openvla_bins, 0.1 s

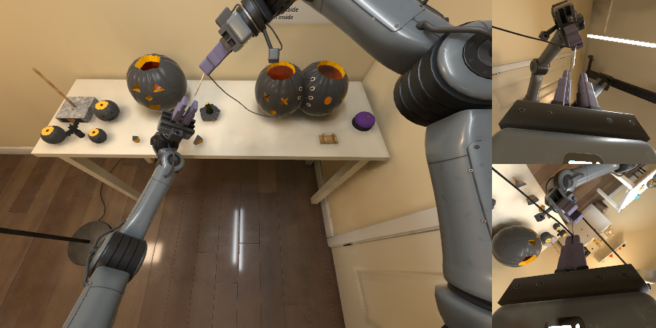R -92 -229 449, -75 55 38, -5 53 -85, 1. L -147 -152 493, 59 -39 -71, -80 -21 -56, 16. Base. Camera 632, 0 -46 -89

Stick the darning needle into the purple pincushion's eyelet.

142 127 132 126 138 136 1 125 132 130 128 128 128 44 128 128 128
